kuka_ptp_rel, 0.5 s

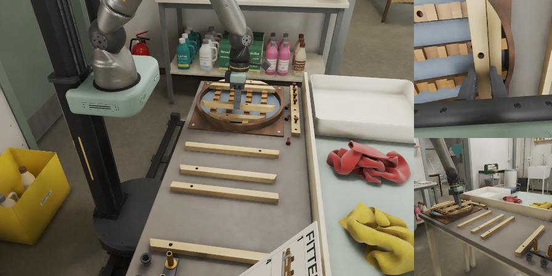R joints 3 33 10 122 -31 31 34, 464 7 74, 0 -17 -98, 0 -98 17, 20. Torso joints 549. Base. Camera 545 -972 703, -15 77 -62, 98 17 -2

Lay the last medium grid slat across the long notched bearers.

PTP_REL {A1 -1.80, A2 2.12, A3 -1.09, A4 -0.26, A5 -1.10, A6 -1.70, A7 2.14}
GRIP(0.0)
